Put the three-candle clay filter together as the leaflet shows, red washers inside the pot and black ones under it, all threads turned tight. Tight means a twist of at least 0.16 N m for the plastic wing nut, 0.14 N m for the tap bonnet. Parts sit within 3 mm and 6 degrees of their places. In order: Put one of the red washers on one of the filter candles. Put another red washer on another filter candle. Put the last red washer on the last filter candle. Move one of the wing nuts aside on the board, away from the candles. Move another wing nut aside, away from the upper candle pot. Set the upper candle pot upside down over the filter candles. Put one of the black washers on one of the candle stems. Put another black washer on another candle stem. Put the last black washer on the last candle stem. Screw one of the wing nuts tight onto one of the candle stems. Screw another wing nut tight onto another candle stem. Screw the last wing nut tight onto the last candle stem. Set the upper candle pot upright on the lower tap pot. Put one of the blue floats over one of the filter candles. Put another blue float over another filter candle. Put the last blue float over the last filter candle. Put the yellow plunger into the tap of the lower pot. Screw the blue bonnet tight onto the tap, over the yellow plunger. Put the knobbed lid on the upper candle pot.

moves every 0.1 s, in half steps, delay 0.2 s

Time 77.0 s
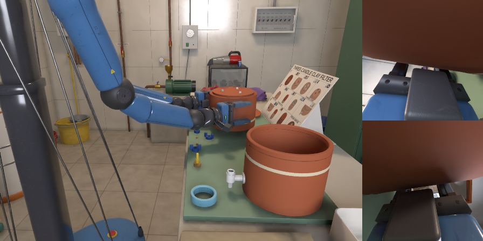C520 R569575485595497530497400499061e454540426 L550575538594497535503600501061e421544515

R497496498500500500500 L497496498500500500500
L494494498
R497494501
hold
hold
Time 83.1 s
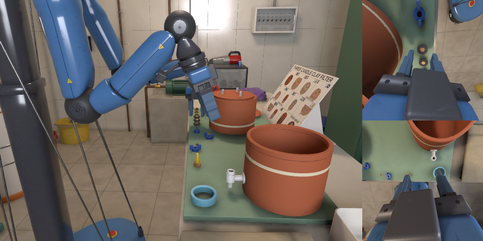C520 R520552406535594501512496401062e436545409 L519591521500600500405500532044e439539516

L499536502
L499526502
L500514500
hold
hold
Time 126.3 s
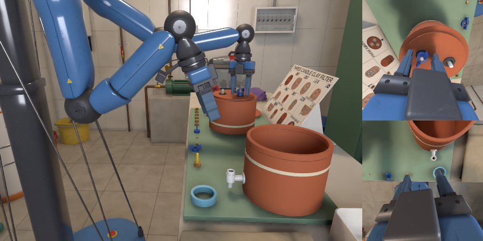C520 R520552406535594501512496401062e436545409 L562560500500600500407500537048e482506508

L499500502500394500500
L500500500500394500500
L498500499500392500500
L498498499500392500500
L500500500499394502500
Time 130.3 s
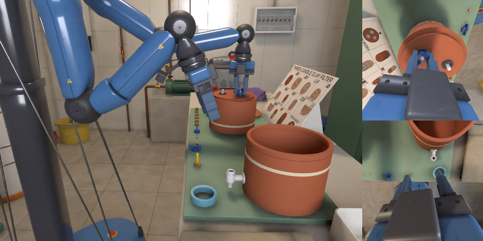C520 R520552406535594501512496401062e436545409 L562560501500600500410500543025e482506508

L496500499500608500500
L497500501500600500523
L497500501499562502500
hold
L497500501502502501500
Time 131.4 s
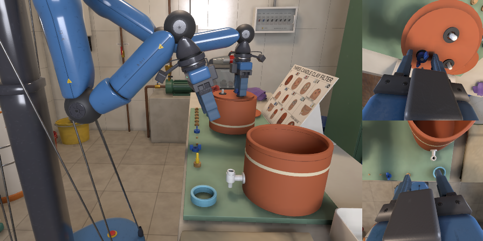C520 R520552406535594501512496401062e436545409 L562560501500600500488500599048e482506508

L500500500500408500500
L500498500500394500500
L500498500500392500500
L498500499500392500500
L498500499500392500500
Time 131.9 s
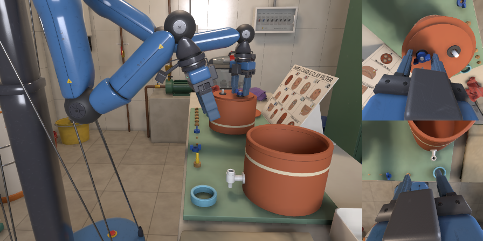C520 R520552406535594501512496401062e436545409 L562560501500600500430500571048e482505508

L500500500500392500500
L500498500500394500500
L500498500500394500500
L500500500500392500500
L500500500500392500500
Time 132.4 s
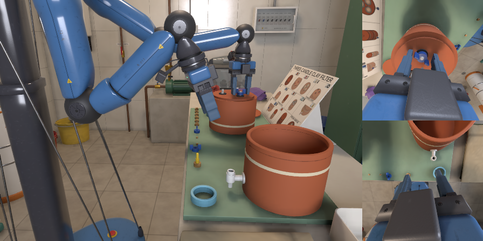C520 R520552406535594501512496401062e436545409 L562560500500600500403500476048e482506508

L499500502500392500500
L498500499500392500500
L498500499500394500500
L500498500500394500500
L500498500500392500500
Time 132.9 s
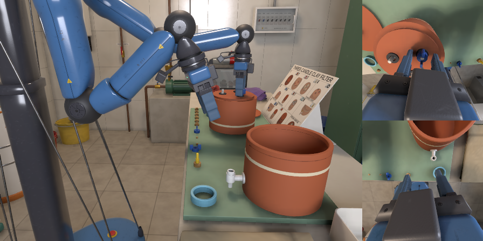C520 R520552406535594501512496401062e436545409 L562560500500600500471500404048e482506508

L500500500500392500500
L500500500500394500500
L500498500500392500500
L500498500500392500500
L499500502500394500500
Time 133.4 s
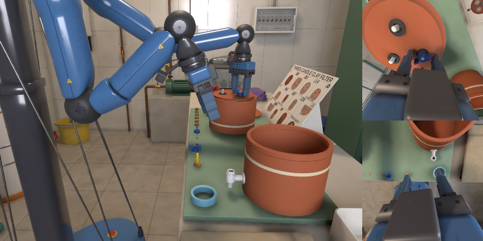C520 R520552406535594501512496401062e436545409 L562560500500600500567500426048e482506508

L499500502500394500500
L498500499500392500500
L500500500500392500500
L500500500500392500500
L500498500501392498500
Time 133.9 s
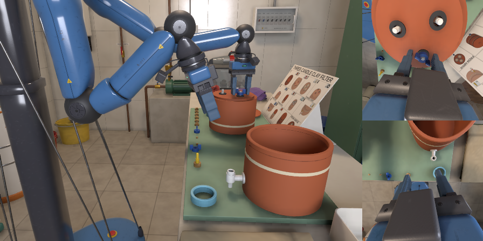C520 R520552406535594501512496401062e436545409 L562560500500600500598500520048e482506508

L500498500501394498500
L498500499500402500500
L498500499500438500500
hold
L500500500500498500500
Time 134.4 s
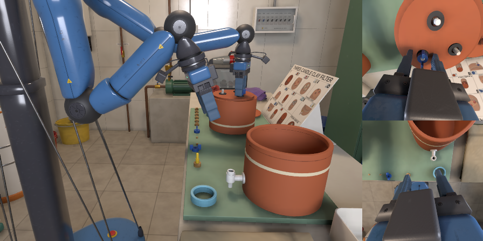C520 R520552406535594501512496401062e436545409 L562560500500600500539500592048e482506508

L500498500500500500472
hold
hold
hold
hold
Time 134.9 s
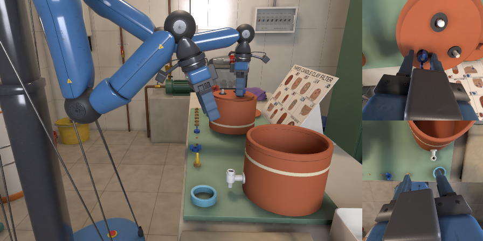C520 R520552406535594501512496401062e436545409 L562560500500600500536500593035e482506508

hold
L500500500500508500500
L500500500500546500493
L500500500500586500504
L498500499500604500500
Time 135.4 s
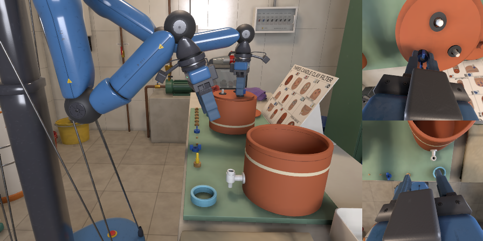C520 R520552406535594501512496401062e436545409 L562560500500600500542500591025e482506508

L498500499500608500500
L498500499499608502500
L498500499499606502500
L498500499500606500500
L498500499500608500500
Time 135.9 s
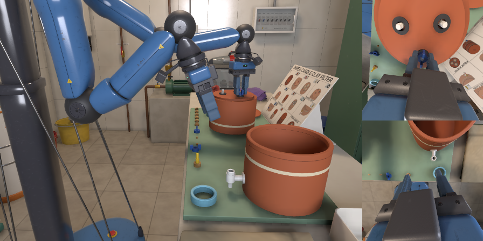C520 R520552406535594501512496401062e436545409 L562560501500600501599500514025e482506508

L498500499499608502500
L497500498499608502500
L496500499499608502500
L496500499499608502500
L496500499500608500500
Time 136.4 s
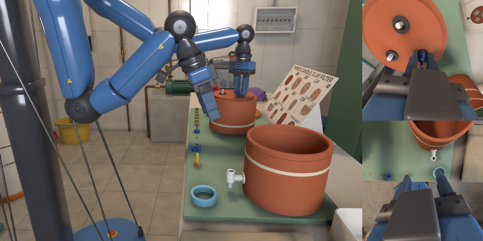C520 R520552406535594501512496401062e436545409 L562560501501600500562500422025e482506508

L496500499500608500500
L496500499499606502500
L497500501501606503500
L497500501500608500500
L497500501500608500500
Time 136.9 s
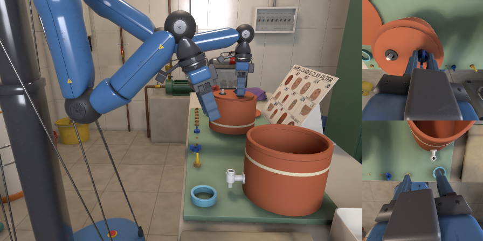C520 R520552406535594501512496401062e436545409 L562560500500600500465500406025e482506508

L497500501500608500500
L497500501500608500500
L497500501502608501500
L497500501502606501500
L497500501500606500500
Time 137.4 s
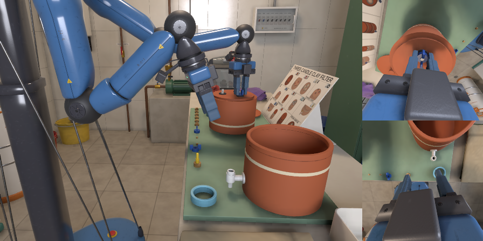C520 R520552406535594501512496401062e436545409 L562560500500600500401500483025e482506508

L499500502499608502500
L499500502499608502500
L499500502500608500500
L499500502500608500500
L499500502500600500523
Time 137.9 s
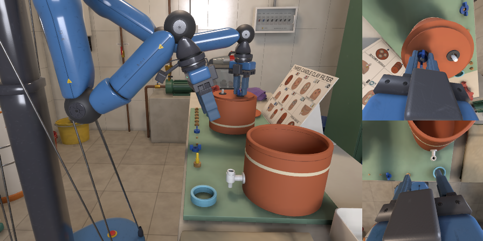C520 R520552406535594501512496401062e436545409 L562560500500600500435500576025e482506508

L500500500500562500500
hold
hold
L500498500500500500500
hold
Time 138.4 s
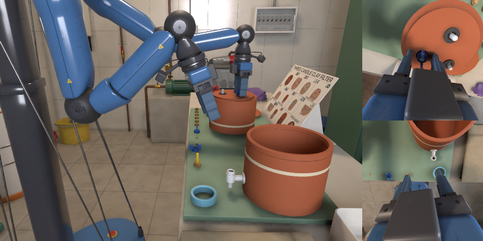C520 R520552406535594501512496401062e436545409 L562561501500600500488500599048e482505508

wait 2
L498500499500454500500
L498500499500408500500
L500500500500392500500
L500500500500392500500
L500498500500392500500
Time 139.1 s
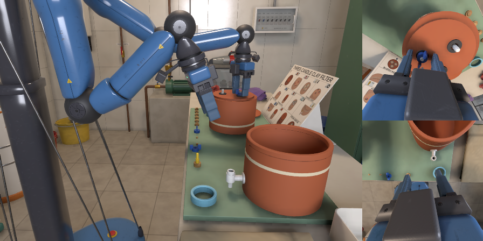C520 R520552406535594501512496401062e436545409 L562561500500600500446500584048e482506508

L499498502500392500500
L499500502502392501500
L500500500502392501500
L501500498500390500500
L498500499500392500500
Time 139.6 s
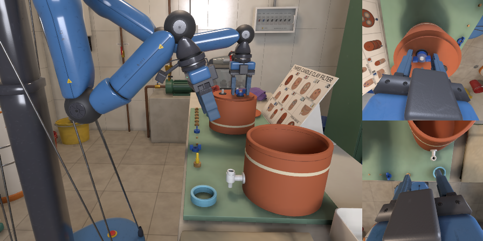C520 R520552406535594501512496401062e436545409 L562561501500600500400500495048e482506508

L497500501500392500500
L500498500500392500500
L500498500500392500500
L500500500500392500500
L500500500500392500500
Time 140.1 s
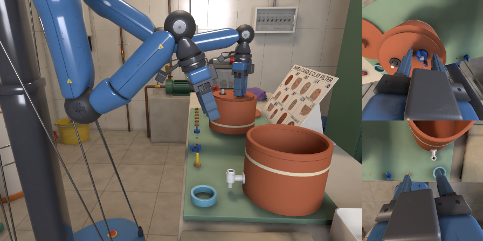C520 R520552406535594501512496401062e436545409 L562560500500600500454500411048e482506508

L500500500500392500500
L500498500500390500500
L498498499500392500500
L500500500500392500500
L499500502500392500500
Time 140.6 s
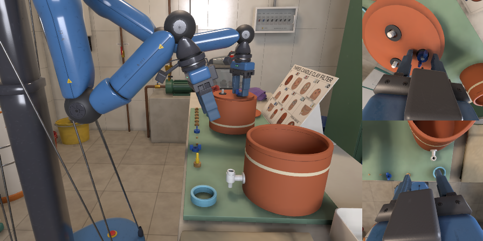C520 R520552406535594501512496401062e436545409 L562560500500600500554500416048e482506508

L499498502500392500500
L500500500500392500500
L500500500500392500500
L498500499500392500500
L498500499500390500500
